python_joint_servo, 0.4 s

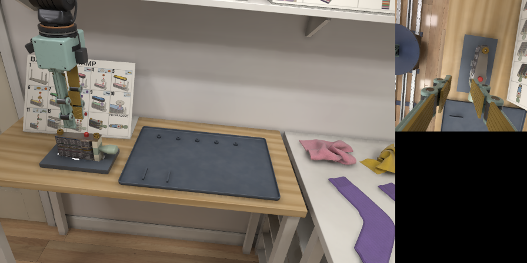R joints 1 18 118 0 43 89, 635 -13 211, 2 0 -100, 100 0 2, 45. Torso joints 23. Base. Camera -104 -395 644, 86 1 -52, 6 -100 8
arm.servo_j([0.021, 0.308, 2.066, -0.001, 0.748, 1.551])
arm.gripper.move(0.045)
torso.move(0.023)
base.move(0.000, 0.000, 0.000)

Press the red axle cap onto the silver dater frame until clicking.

arm.servo_j([0.022, 0.293, 2.063, 0.000, 0.783, 1.549])
